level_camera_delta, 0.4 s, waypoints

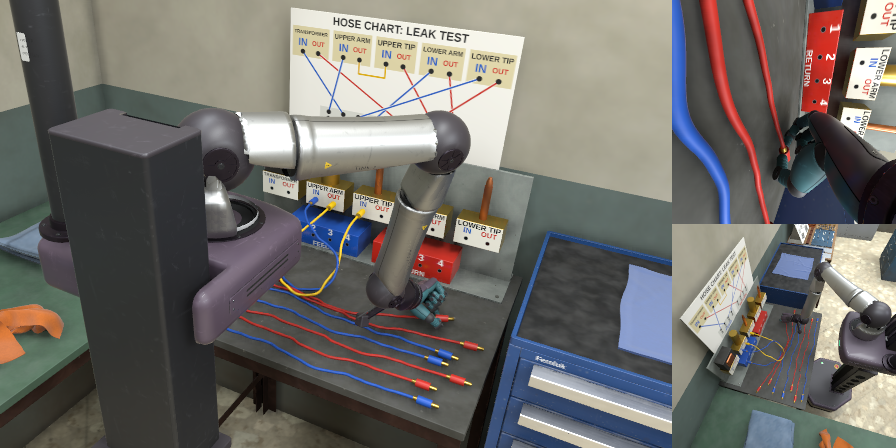R 278 798 1064, 74 67 -3, 4 0 100, 4, tips 18 33 107, 19 59 108, 7 45 63, -10 41 56, -22 41 51. Base. Camera 802, 2 47 88, 100 -5 0

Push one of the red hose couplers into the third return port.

R498469502500493500496t502517491i503483489m500500500r500502499l500500500 B500500500
